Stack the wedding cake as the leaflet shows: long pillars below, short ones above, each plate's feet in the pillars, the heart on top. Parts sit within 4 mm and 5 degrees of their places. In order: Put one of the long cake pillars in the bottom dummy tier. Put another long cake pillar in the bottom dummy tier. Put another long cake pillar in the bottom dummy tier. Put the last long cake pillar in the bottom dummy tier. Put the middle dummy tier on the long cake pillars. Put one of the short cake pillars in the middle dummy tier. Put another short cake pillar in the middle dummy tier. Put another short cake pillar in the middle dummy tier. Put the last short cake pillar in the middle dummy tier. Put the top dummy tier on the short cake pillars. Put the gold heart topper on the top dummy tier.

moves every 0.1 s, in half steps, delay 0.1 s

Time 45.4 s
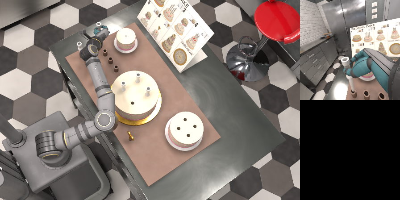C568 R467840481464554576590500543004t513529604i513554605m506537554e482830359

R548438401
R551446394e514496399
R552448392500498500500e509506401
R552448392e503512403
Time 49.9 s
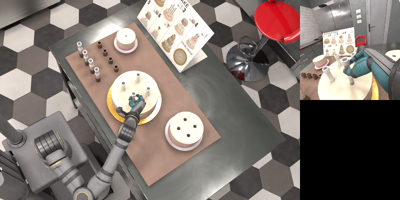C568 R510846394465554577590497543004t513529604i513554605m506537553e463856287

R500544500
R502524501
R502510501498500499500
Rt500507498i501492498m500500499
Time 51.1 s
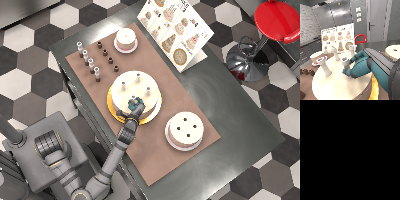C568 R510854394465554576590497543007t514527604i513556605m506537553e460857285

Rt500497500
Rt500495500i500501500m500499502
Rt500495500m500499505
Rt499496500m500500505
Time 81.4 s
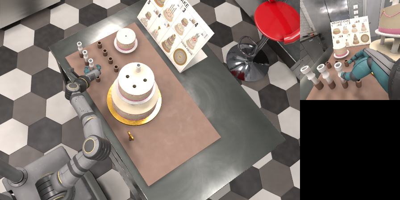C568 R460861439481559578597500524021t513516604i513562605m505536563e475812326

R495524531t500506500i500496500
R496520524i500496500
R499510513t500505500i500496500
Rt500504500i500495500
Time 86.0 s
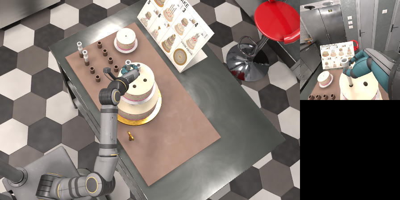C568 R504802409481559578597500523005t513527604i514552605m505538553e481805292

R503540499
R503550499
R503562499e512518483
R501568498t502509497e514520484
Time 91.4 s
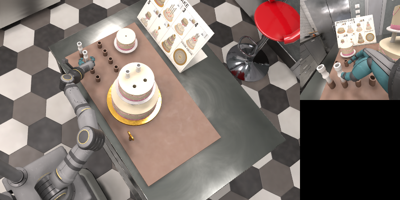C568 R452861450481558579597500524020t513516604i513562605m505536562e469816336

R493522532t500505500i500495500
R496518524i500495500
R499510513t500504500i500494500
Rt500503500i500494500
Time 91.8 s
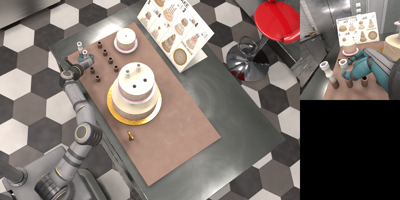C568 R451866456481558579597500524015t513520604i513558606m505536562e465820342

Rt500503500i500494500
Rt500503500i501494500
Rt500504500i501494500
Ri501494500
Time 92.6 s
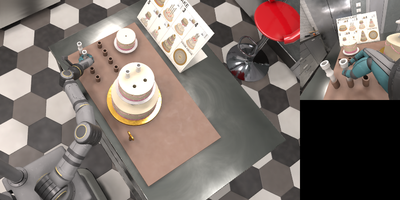C568 R451866457481558579597500524007t513523605i513549606m505536562e465821342

R501480498t501511497i502490497m500500497
R501462498m500500497
R503436499e499480488
R504416495m500500497e498472484
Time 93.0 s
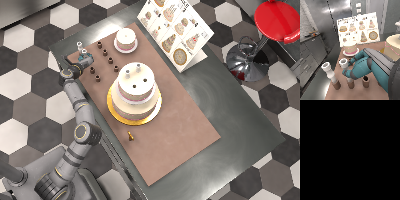C568 R450863457481558579597500524006t513524604i514549606m505536558e465820342

R517402486e505464474
R533400475e513458462
R552404462m500500498
R565410452
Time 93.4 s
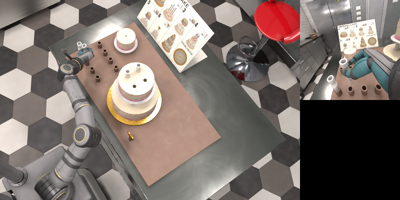C568 R453847455481558579597500523006t513524604i514549606m506537555e466814337

R574414447
R574414445m500501499
R574414445
R574414445e520480439
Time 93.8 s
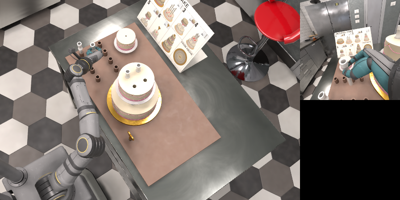C568 R466831446481558579597500523006t513524604i514549606m506537554e470806325

R576414446
R576414446
R576414446
R574414445
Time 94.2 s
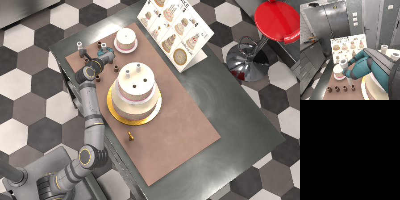C568 R480815436481558579597500523006t513524604i514549606m506537553e474802315

R576414446
R574414445
R576414446t502510498m500500499
R574416445
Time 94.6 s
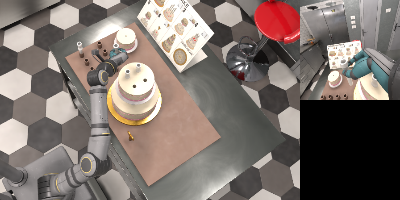C568 R495797425481558579597500523006t513524604i514549606m506538553e475801308

R580418443
R581428442
R587454438
R587488438
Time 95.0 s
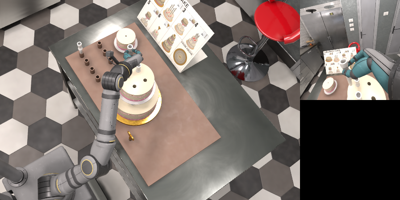C568 R508784417481558579597500523006t513524604i514549606m506538552e476801308

R575538448
R553576464
R529590480
R514578489
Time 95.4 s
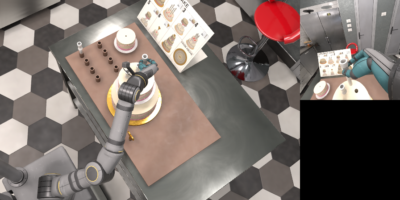C568 R522791407481558579597500523006t513524604i514549606m506537552e482807298

R504554495
R503532499
R500518500
R500508500
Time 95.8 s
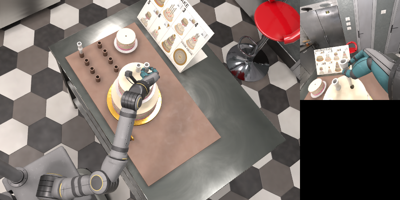C568 R523800406481558579597500523006t513524604i514549606m506537552e484809294

hold
R501500498
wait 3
R503506497499500502500
R506516496
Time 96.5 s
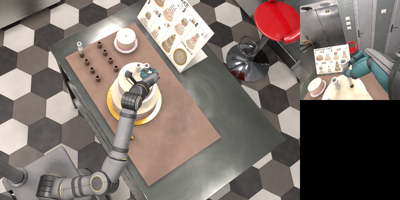C568 R523801406481558579597500523006t513524604i514549606m506537552e484809293

R508524497498500504500e510518493
R505530498
R503540499
R501550498
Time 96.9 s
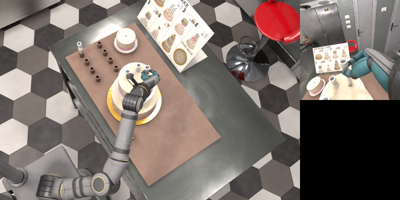C568 R524805405480558579597502523006t514524604i514549606m506537552e485811293

R501562498
R503568499
R503562499
R503546499
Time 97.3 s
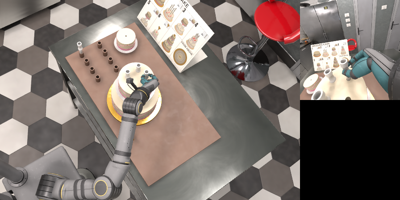C568 R524816405480558579597502523006t514524604i514549606m506537552e487814289

R501526498
hold
hold
hold
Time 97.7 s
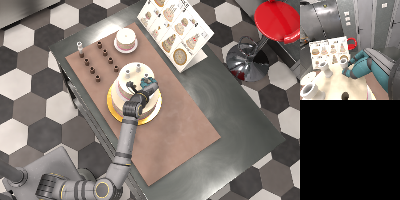C568 R524822405480558579597502523006t514524604i514549606m506537552e487816287

Rt501508498i500493498
Rt500503499i500498499
Rt500499500i500501500
Rt500499500
Rt500498500i500502500
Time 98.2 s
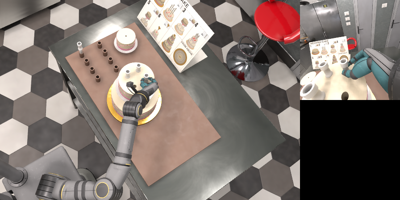C568 R524822405480558579597502523008t514523605i513550606m506537552e488816287

Rt500498500i500502500
Rt500494500i500507500m500500502
Ri500508500m500498503
Rt499497500m500499505
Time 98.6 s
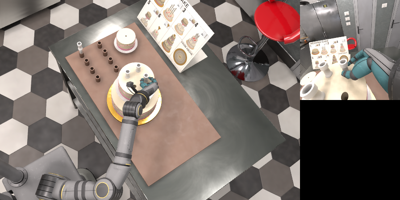C568 R524822405480558579597502523014t513519605i514554606m506537553e488816287

Rt499501500i499503500m500500505
R501498498m500500505
R504490486t500502500m500500505
R506476472t500499500i500502500m500500502
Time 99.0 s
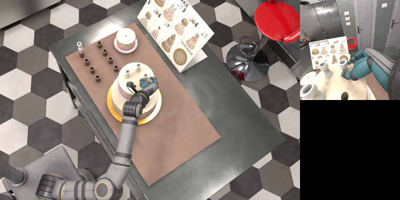C568 R524822405480558579597502523016t513519605i513559606m506536559e488816287

R504450462t500497500i500504500m500500502
R495426463
R477406488
R459396514
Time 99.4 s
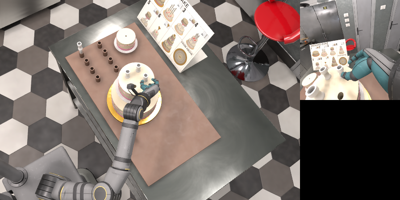C568 R524810399480558579597502523020t513516605i513563606m506536562e485812284

R446392537501498498500
R438400547
R426426555503500499500
R413462562
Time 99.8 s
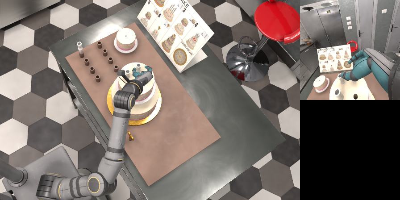C568 R514793405480558579597502524021t513516605i513563606m506536562e482806292

R410510565
R414548565
R421574559
R425584556
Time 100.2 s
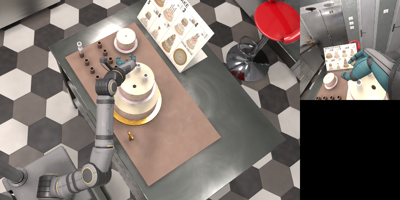C568 R498796417480558579597501523021t513516605i513563606m506536562e477801300

R427588555
R426588555e491498535
R426588553501500498500e490502543
R428588554
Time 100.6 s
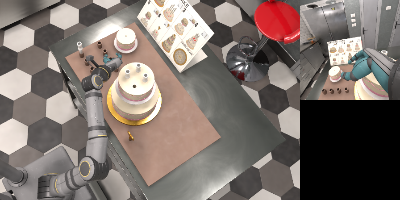C568 R484812428480558579597501524021t513516605i513563606m506536562e475800305

R427586555
R427586555
R426586553
R426588553502500501500e487530573
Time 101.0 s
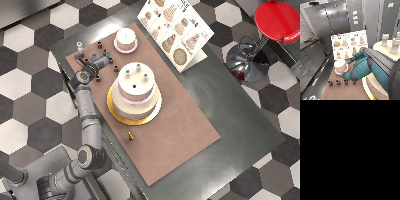C568 R468831439480558579597500524021t513516605i513563606m506536562e471802318

R428586554e486540577
R428586554e480546579
R428586554e472548577
R431584553e467552575
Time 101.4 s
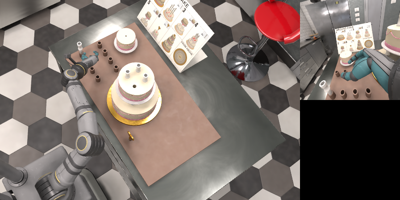C568 R456845448480557580597500524021t513516605i513563606m506536562e469808329

R443572549e466550566
R459556543
R477536533
R488520523
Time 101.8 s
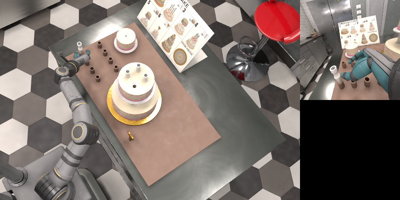C568 R446858457480557580597500524021t513516605i513563606m506536562e463817341

R497510512
R499504506
hold
hold
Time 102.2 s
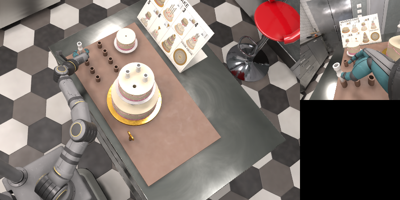C568 R445860460480557580597500524021t513516605i513563606m506536562e461820344

hold
R499504508
R496512518
R493522530
R492524534t500504500i500495500
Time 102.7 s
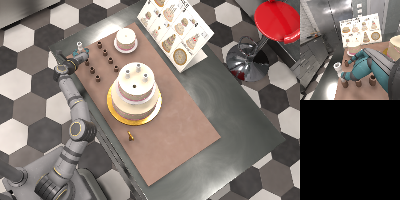C568 R444862462480557580597500524021t513516605i513563606m506536562e458822347

R493522532t500506500i500493500
R496516524t500506500i500493500
R498510514t500505500i500493500
Rt500505500i500493500
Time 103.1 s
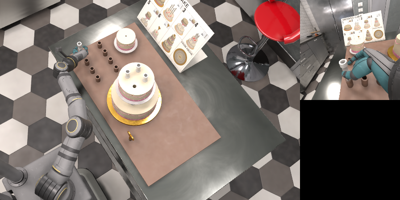C568 R443866468480557579597500524013t513521605i513557606m506536562e455826350

Rt500504500i501492500
Rt500504500i501492500
Rt500502499i501495498
Rt501507498i501493497m500500499
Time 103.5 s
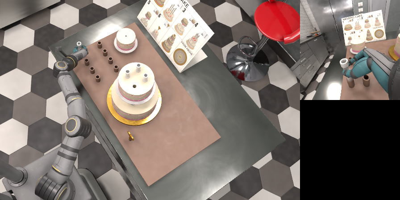C568 R443866468480557580597500524007t513524605i513551607m506536562e454827351

Rt501511497i501490496m500500497
hold
Rt501511497m500500497
R501496498m500500497
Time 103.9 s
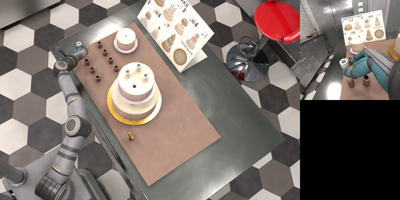C568 R443866468480557580597500524006t513525605i513550606m506536560e454827351

R501482498
R501464498
R503438497m500500497
R505418493
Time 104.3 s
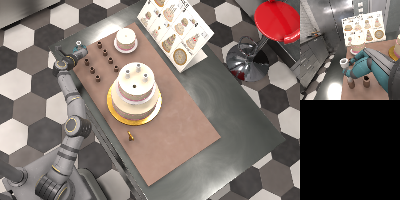C568 R443864469480557580597500524005t513525604i513550606m506536557e454826350

R514404484
R526402470
R544408454i502489496m500501498e540450454
R557414440e550448441
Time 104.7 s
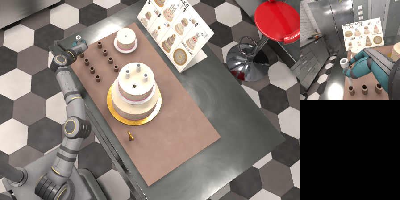C568 R445848466481557580597500524005t513525604i513550606m506536554e455819347

R565418432e550448430
R566420431e543450427
R566420431e538454425
R566420431e531458424
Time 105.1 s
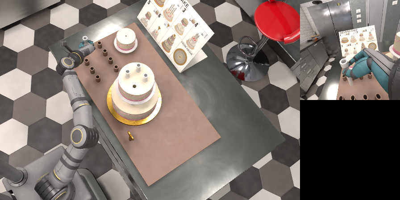C568 R456832455481557580597500523006t513525604i513549606m506537553e464809335

R566420431e526464426
R566420431
R566420431
R566422431
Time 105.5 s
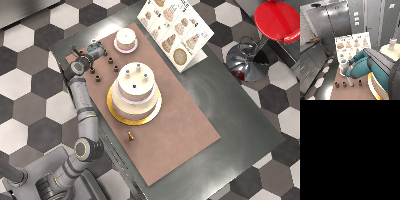C568 R468818442480557580597500524006t513525604i513549606m506537553e469802321

R566422431
R566422431
R568420431
R568420431
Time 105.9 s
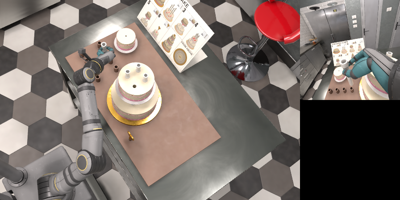C568 R480803430481557580597500523006t513525604i513549606m506537553e472799309

R568420431
R566422431
R569428428
R573440425
